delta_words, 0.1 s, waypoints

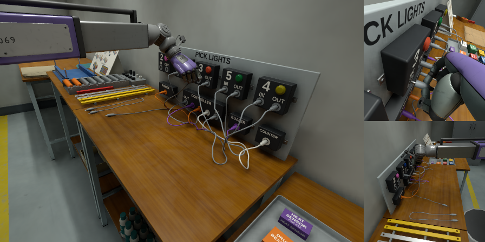R 64 214 771, 32 91 26, 63 0 -77, 0, tips 14 37 104, 19 57 103, 7 32 70, -8 29 63, -17 31 56. Base. Camera 390, 3 46 89, 100 -6 0

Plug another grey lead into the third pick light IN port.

R right 8 away 8 tipaway 0t508526478i506477480m500500500r500500498l501500500 B500500500
